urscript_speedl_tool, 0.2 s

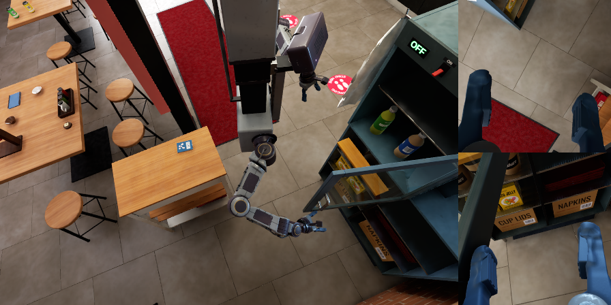R 292 1182 191, 80 54 26, 32 -2 -95, 72. L 288 902 745, 30 94 -18, -80 15 -57, 72. Base. Camera 1311, -11 89 44, 99 12 0

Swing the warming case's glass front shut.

speedl(in_tool([0.078, -0.144, 0.126, 0.08, 0.03, -0.01]), a=5) # right
rq_move(0) # right
speedl(in_tool([0.000, 0.000, 0.000, 0.00, 0.00, 0.00]), a=5) # left
rq_move(0) # left
set_base([0.000, 0.000, 0.00])
